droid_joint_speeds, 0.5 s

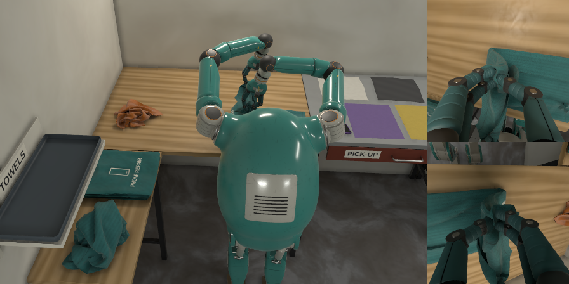R joints 121 41 -62 116 102 -81 14, 354 79 985, -2 31 -95, 0 95 31, 0, tips 0 -16 145, 12 2 146, -12 0 146. L joints 132 38 -86 70 -78 103 -30, 567 68 986, 1 25 -97, 1 -97 -25, 0, tips 0 6 144, 12 -12 145, -12 -8 147. Torso joints 387. Base. Camera -1247 149 2074, 77 4 -63, 6 -100 0

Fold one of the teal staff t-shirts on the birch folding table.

[0.00, 0.00, 0.00, 0.00, 0.00, 0.00, 0.00, 1.00, 0.000, 0.000, 0.000, 0.000, 0.000, 0.000, 0.000, 0.000, 0.000, 0.00, 0.00, 0.00, 0.00, 0.00, 0.00, 0.00, 1.00, 0.000, 0.000, 0.000, 0.000, 0.000, 0.000, 0.000, 0.000, 0.000, 0.000, 0.000, -0.024, -0.003]
